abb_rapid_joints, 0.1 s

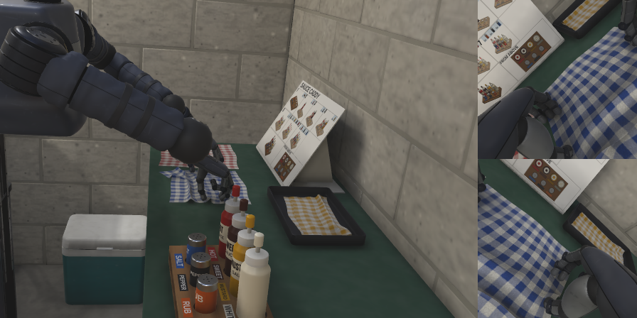R joints 65 -1 -103 89 25 -80 97, 460 129 16, 3 1 -100, 99 11 3, 34, tips 15 22 125, 24 72 125, 6 71 125, -10 40 66, -21 39 59. L joints 17 73 -49 115 29 -41 53, 449 337 15, 2 -1 -100, -99 10 -2, 51, tips 14 -12 124, 21 -77 125, 4 -80 125, -13 -78 122, -28 -80 110. Torso joints 783. Base. Camera 300 -1231 605, 15 93 -33, 99 -13 9
T_ROB_R: MoveAbsJ [64.6,-0.8,-102.9,89.2,25.1,-80.2,97.0], vmax, fine, tool0;
T_ROB_R: g_MoveTo 34.4;
T_ROB_R: Set_thumb [14.9,22.0,124.7];
T_ROB_R: Set_index [24.1,71.7,125.0];
T_ROB_R: Set_middle [6.3,71.2,124.9];
T_ROB_R: Set_ring [-9.5,39.8,66.0];
T_ROB_R: Set_little [-21.4,39.0,59.3];
T_ROB_L: MoveAbsJ [16.5,73.3,-49.2,115.3,29.2,-41.5,52.6], vmax, fine, tool0;
T_ROB_L: g_MoveTo 51.2;
T_ROB_L: Set_thumb [13.8,-12.5,124.1];
T_ROB_L: Set_index [21.0,-77.4,125.1];
T_ROB_L: Set_middle [4.0,-79.9,125.2];
T_ROB_L: Set_ring [-12.9,-78.2,121.8];
T_ROB_L: Set_little [-27.5,-80.0,109.7];
Set_torso [783.5];
Set_base [0.0,0.0,0.0];

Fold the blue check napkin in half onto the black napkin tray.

T_ROB_R: MoveAbsJ [64.3,-0.9,-103.4,88.6,25.0,-79.8,96.9], vmax, fine, tool0;
T_ROB_R: g_MoveTo 45.8;
T_ROB_R: Set_thumb [11.9,10.6,125.5];
T_ROB_R: Set_index [24.3,71.9,125.9];
T_ROB_R: Set_middle [6.2,71.1,124.9];
T_ROB_R: Set_ring [-9.5,39.9,66.1];
T_ROB_R: Set_little [-21.1,39.8,59.6];
T_ROB_L: MoveAbsJ [16.3,72.4,-49.4,113.9,28.3,-40.5,52.6], vmax, fine, tool0;
T_ROB_L: g_MoveTo 3.4;
T_ROB_L: Set_thumb [17.8,-50.8,114.5];
T_ROB_L: Set_index [20.5,-61.1,122.1];
T_ROB_L: Set_middle [4.0,-70.1,123.1];
T_ROB_L: Set_ring [-12.9,-74.9,121.8];
T_ROB_L: Set_little [-27.5,-76.7,109.7];
Set_torso [782.6];
